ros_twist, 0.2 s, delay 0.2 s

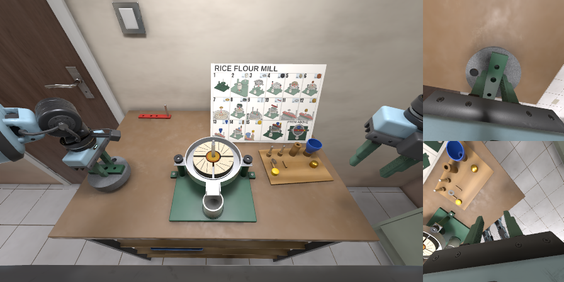R 368 -343 202, 0 -1 -100, -53 -85 1, 44. L 453 342 56, -1 0 -100, -100 0 0, 30. Base. Head 0 47. Camera 183 1 477, 68 0 -73, 0 -100 0

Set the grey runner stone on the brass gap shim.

right_twist: {linear: {x: 0.000, y: 0.000, z: 0.000}, angular: {x: 0.00, y: 0.00, z: 0.00}}
right_gripper: {position: 0.044}
left_twist: {linear: {x: 0.002, y: -0.080, z: 0.165}, angular: {x: 0.00, y: 0.00, z: 0.00}}
left_gripper: {position: 0.022}
cmd_vel: {linear: {x: 0.000, y: 0.000}, angular: {z: 0.00}}
head: {pan: 0.00, tilt: 0.00}
